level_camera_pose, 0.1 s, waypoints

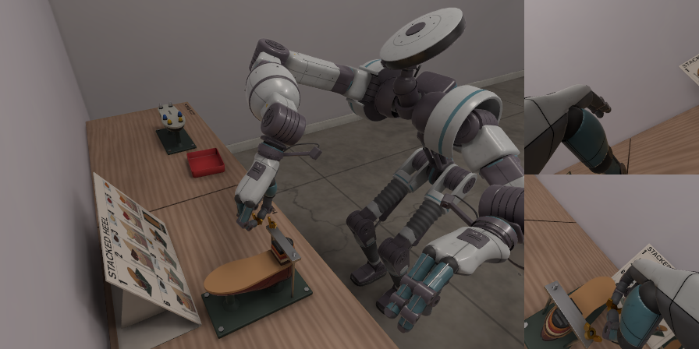R -31 553 609, -5 100 2, -67 -2 -75, 2, tips 24 42 133, 27 72 135, 9 56 78. L 232 480 315, -50 78 -37, 63 62 47, 119, tips 21 14 152, 30 -130 154, 6 -130 154. Base. Camera 761, -2 56 83, 100 3 0
R492638402495600502433498425002t500500500i500500500m500500500 L558620329450578463563562547119t500500500i500500500m500500500 B500500500

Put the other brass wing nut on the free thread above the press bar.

R508633389495600504419498441000t501506498i501494498 L558620329450578463563562546119 B500499500
